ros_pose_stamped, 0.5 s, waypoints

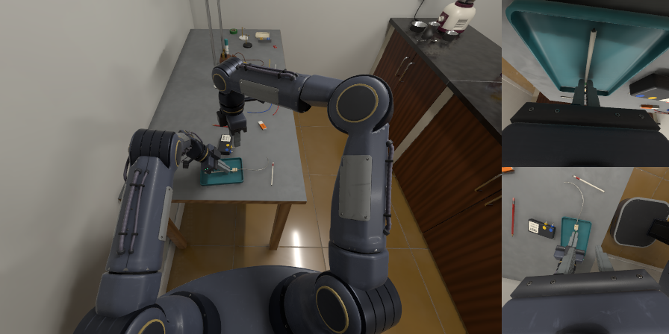R 552 -30 251, 3 0 -100, -98 -22 -3, 38. L 600 14 22, -6 -63 -78, 100 -5 -3, 4. Camera 47 -11 767, 59 -9 -80, -14 -99 0
right_pose: {position: {x: 0.5524, y: -0.0300, z: 0.2514}, orientation: {x: -0.779, y: 0.626, z: -0.009, w: 0.010}}
right_gripper: {position: 0.0382}
left_pose: {position: {x: 0.6000, y: 0.0139, z: 0.0221}, orientation: {x: 0.679, y: 0.654, z: -0.253, w: 0.218}}
left_gripper: {position: 0.0037}

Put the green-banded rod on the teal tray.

right_pose: {position: {x: 0.5526, y: -0.0292, z: 0.2511}, orientation: {x: -0.779, y: 0.627, z: -0.011, w: 0.008}}
left_pose: {position: {x: 0.6000, y: 0.0138, z: 0.0209}, orientation: {x: 0.681, y: 0.652, z: -0.254, w: 0.215}}
left_gripper: {position: 0.0257}
